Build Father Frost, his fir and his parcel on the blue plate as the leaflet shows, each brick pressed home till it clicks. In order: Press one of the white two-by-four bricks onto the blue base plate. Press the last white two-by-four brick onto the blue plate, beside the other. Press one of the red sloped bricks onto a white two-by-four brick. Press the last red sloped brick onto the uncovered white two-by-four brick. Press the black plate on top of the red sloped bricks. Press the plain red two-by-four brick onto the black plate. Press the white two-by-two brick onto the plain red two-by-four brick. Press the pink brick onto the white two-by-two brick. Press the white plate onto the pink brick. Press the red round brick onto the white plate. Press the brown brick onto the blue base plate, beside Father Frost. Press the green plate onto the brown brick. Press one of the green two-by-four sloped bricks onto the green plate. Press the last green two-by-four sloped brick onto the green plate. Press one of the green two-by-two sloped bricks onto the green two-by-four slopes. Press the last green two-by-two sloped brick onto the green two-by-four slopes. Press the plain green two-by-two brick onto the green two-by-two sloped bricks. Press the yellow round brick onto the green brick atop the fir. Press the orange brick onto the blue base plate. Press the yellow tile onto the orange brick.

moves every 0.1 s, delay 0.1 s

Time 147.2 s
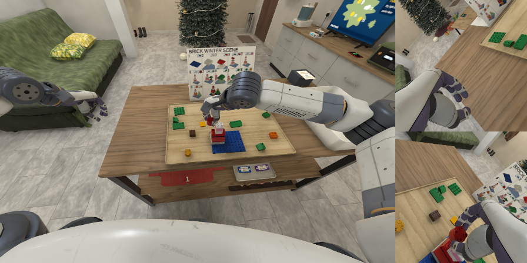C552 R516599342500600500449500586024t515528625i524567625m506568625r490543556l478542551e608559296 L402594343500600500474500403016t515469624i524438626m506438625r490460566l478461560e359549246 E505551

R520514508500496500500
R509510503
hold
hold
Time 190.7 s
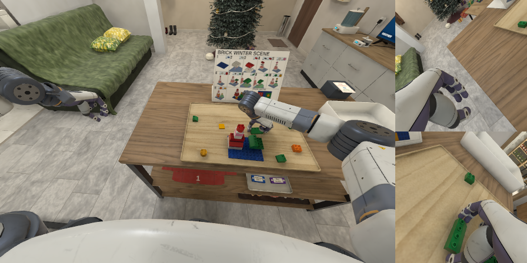C552 R579636359500600500600500503070t515504624i524590625m506589625r490540566l478539559e605573296 L402595343500600500474500403016t515469624i524438626m506438625r490460566l478461560e359549246 E505551

R500501500t500506500i500495500m500495500
R500502500
Rt500506500i500495500m500495500
Rt500505500i500495500m500495500
Rt501508500i500496500m500497500
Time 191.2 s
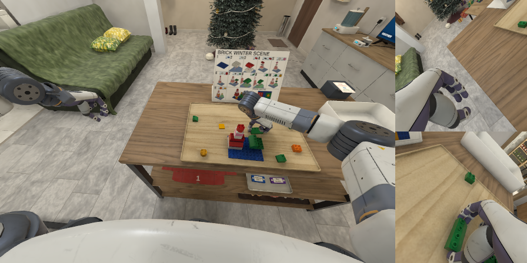C552 R579636359500600500600500503061t515509624i524585625m506585625r490540566l478539559e605573296 L402595343500600500474500403016t515469624i524438626m506438625r490460566l478461560e359549246 E505551

Rt502525497i499489499m500489498r500501498l501500498
R500496500t503541491i498481498m500482496r500500497
R500492500t504544488i498478497m500479495r500500497l501501497
R500484500t504545486i498476496m499477494r500500497
R500480500r500500497l501500498
